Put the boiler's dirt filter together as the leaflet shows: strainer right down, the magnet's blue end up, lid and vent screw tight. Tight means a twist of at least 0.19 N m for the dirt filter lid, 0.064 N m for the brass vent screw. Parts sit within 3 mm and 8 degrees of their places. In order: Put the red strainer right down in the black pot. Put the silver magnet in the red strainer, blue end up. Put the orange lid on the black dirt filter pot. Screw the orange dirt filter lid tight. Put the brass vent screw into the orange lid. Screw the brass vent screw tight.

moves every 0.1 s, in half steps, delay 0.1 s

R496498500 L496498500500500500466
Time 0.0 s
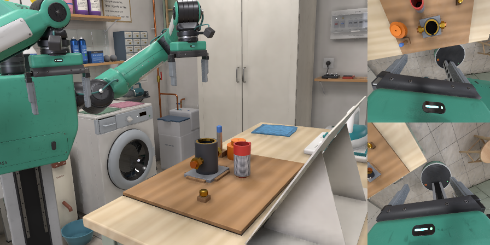C514 R425533434499600499417499445110e362519380 L503530505500600500417500445110e483496594

L504504496500506500500e502494494
L516514490500516500500e500484490
L534530482500536500500e516496480
L550544469500558498500e540520469
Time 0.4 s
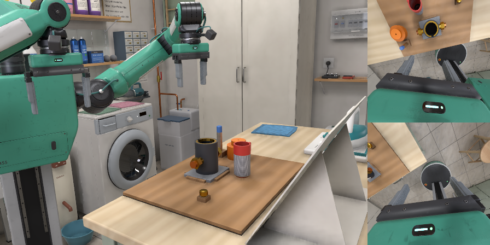C514 R425533434499600499417499445110e362519380 L505532504500600500412500452076e483495593

L561556463500572498500e551534461
L567558461500574500500
L567560461500574500500
L565560459498576498500
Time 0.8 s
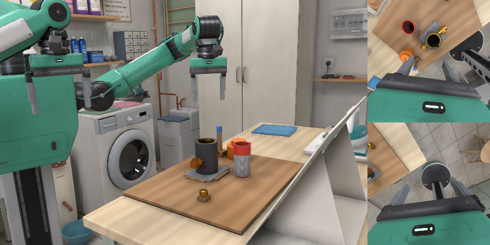C514 R425533434499600499417499445110e362519380 L521546495499600501400499508076e494501583

L563560461498576498500
L565562461498576498500
L561560463498572498500
L554554467498566498500
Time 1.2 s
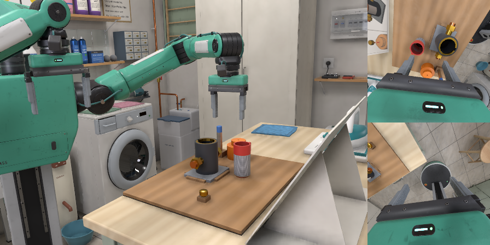C514 R425533434499600499417499445110e362519380 L533558487499600500415499553076e499503575

L538542475500552498500
R496498502 L522530484500536498500
L510514492498520498500
L502504498
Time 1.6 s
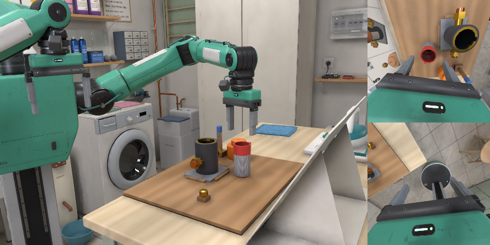C514 R425533434499600499417499445110e362519380 L541567483500600501438499579076e503503568

hold
hold
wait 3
L494494502
hold
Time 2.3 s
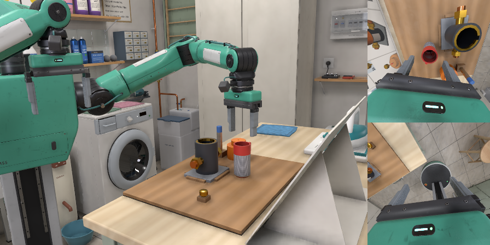C514 R425533434499600499417499445110e362519380 L541567482500600500439500579076e503504567

hold
hold
L498510502
L498522504
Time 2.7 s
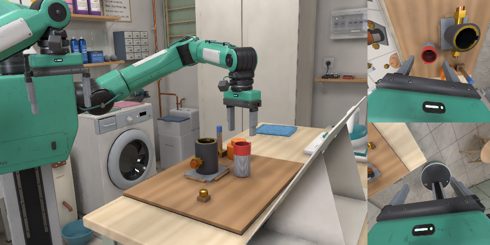C514 R425533434499600499417499445110e362519380 L541567482500600500439500579076e503504568

L498534504
L498540504
L496536502
L496528502
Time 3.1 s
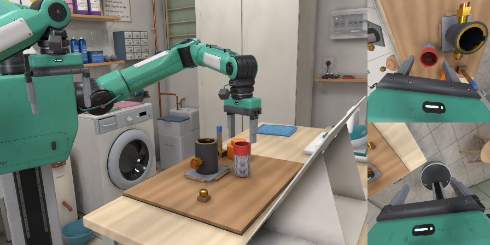C514 R425533434499600499417499445110e362519380 L541573483500600500439500579076e504506568

L498516502
L498506502
L496500500
L496498500500500500464
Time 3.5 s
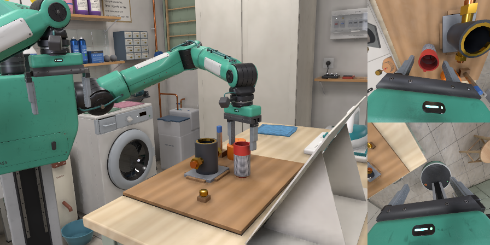C514 R425533434499600499417499445110e362519380 L541578483500600500439500579076e504508568

hold
hold
hold
hold
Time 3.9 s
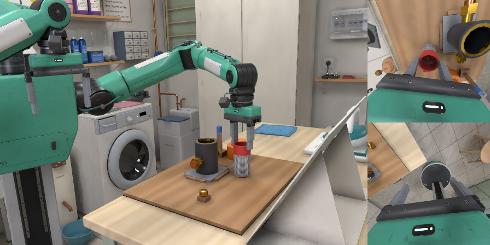C514 R425533434499600499417499445110e362519380 L541578483500600500439500579051e505508568

hold
L496484500500488500500
L496466502500472500500
L496440502500448500500
L494422502500426498500
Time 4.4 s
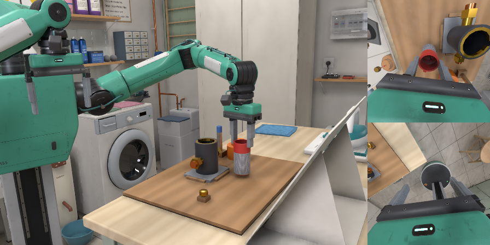C514 R425533434499600499417499445110e362519380 L541574483500600500429500570051e503505568

L488410502500414500500
L484408504500412500500
L476406504500412500500
L466410506500412500500e468442498
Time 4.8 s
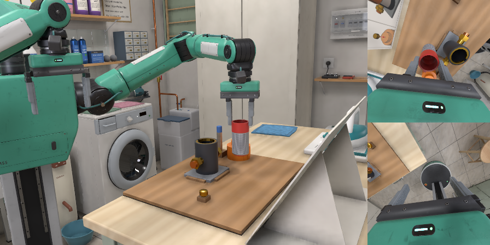C514 R425533434499600499417499445110e362519380 L539558484500600500403500523051e500498569

L452422511500412500500e464444505
L438440515500412500500e462452515
L426468517500412502500
L420494519500412502500
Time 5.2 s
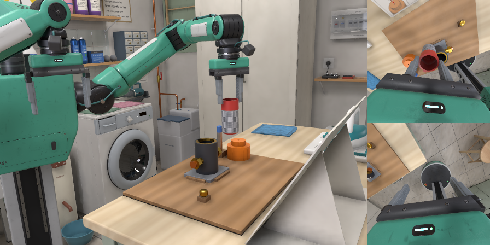C514 R425533434499600499417499445110e362519380 L530542486501600500408501460051e492487571

L428516517500418502500
L442528513500428500500
L460528509500446500500
L474520506500466500500e488486498
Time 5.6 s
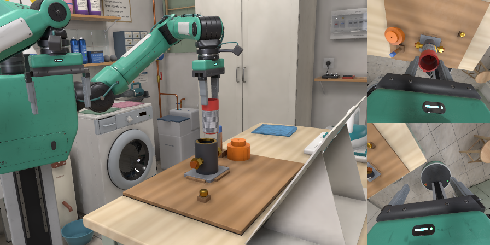C514 R425533434499600499417499445110e362519380 L516545489500600500446500416051e485482577

L486510502500484500500e494490496
Le500496494
hold
hold
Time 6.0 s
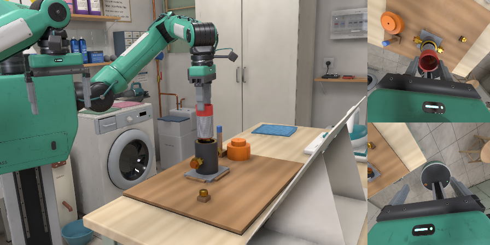C514 R425533434499600499417499445110e362519380 L513548490500600500460500408051e483480577

L500500500500496500500
L500504500500492502500
L500508500500492502500
L498512500
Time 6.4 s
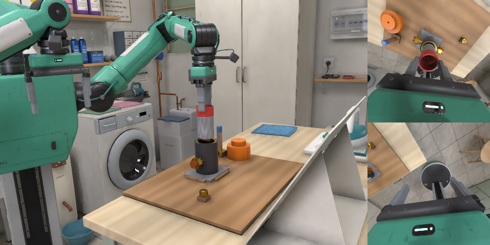C514 R425533434499600499417499445110e362519380 L514549489499600500464500407051e484480577

L496512502
L496516502
L498528500
L498542500
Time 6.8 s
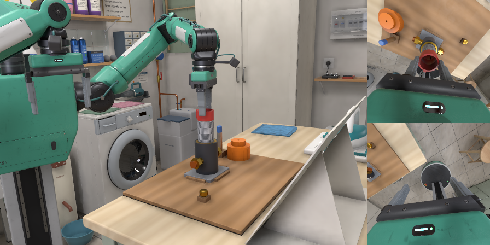C514 R425533434499600499417499445110e362519380 L514554489499600500465500406051e485482577

L498554500
L496558502
L496548502
L496532500
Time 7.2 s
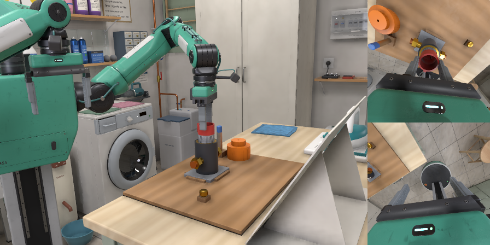C514 R425533434499600499417499445110e362519380 L514564490499600500465500406051e488484576

L498520500
L496510502
L496502502e500496496
L498498500498498498500
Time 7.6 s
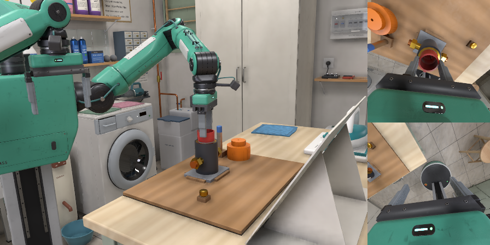C514 R425533434499600499417499445110e362519380 L514569490499600500465500406051e489486575

hold
L496496500500500500500
L496498502
L496500502502504500500
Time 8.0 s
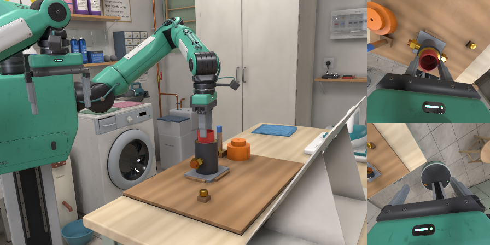C514 R425533434499600499417499445110e362519380 L514569489500600500465500406051e489486575

L496500502502506500500
L496500500
L494500500
L494500500
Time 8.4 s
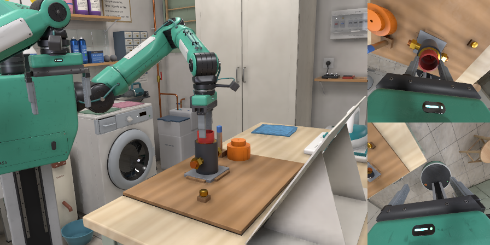C514 R425533434499600499417499445110e362519380 L513569490500600501463501407051e490486575

hold
L496504500
L496508500
L496512502
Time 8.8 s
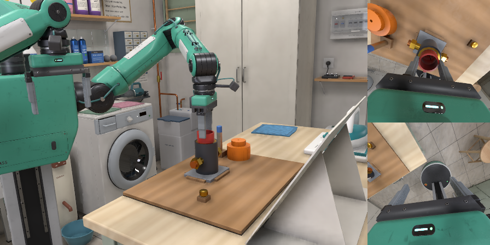C514 R425533434499600499417499445110e362519380 L513569489500600501463501407051e490486574

L496496502
hold
hold
hold
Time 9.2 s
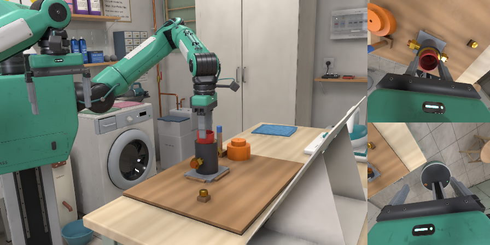C514 R425533434499600499417499445110e362519380 L513569489499600501463500407051e490486575

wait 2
L496498502
L494500502498498498500
L492504502
L492506502500498500500
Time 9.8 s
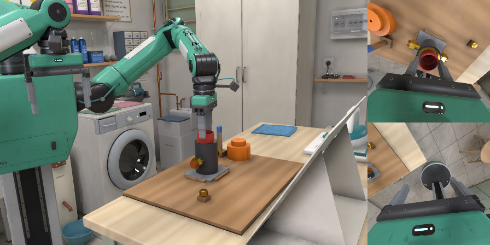C514 R425533434499600499417499445110e362519380 L513569489500600500463500407051e489486575

L492512502
L494498502500500500500
L494496502
L494496502500500502500
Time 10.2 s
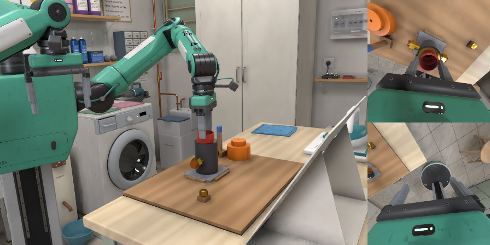C514 R425533434499600499417499445110e362519380 L513569489501600500464500407051e489486576

hold
hold
hold
L490498502
L488500504502498504500
